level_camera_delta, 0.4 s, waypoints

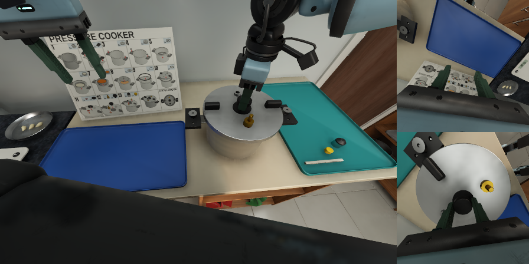R 129 247 295, 1 100 1, -37 1 -93, 40. L -241 150 265, 0 100 0, -96 0 -29, 56. Base. Camera 421, 0 80 60, 100 0 0

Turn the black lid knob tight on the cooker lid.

R499500500500501500512 L500500499500501499500 B500500500
